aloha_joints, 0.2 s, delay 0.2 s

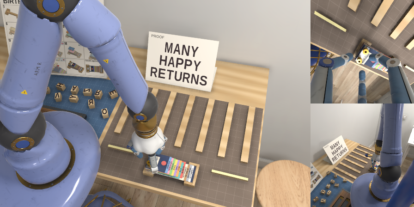R joints 31 24 -12 142 19 15 9, 268 -190 75, 0 0 -100, 34 -94 0, 49, tips 0 -34 147, 24 14 147, -31 18 147. Torso joints 579. Base. Camera -47 -514 896, 46 42 -78, 60 -80 -7
[0.545, 0.425, -0.208, 2.484, 0.337, 0.256, 0.158, 0.34, 0.000, -0.034, 0.147, 0.024, 0.014, 0.147, -0.031, 0.018, 0.147, 0.579, 0.000, 0.000, 0.000]

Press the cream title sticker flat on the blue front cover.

[0.549, 0.451, -0.192, 2.479, 0.357, 0.237, 0.167, 0.34, 0.000, -0.034, 0.147, 0.023, 0.013, 0.147, -0.031, 0.018, 0.147, 0.579, 0.000, 0.000, 0.000]
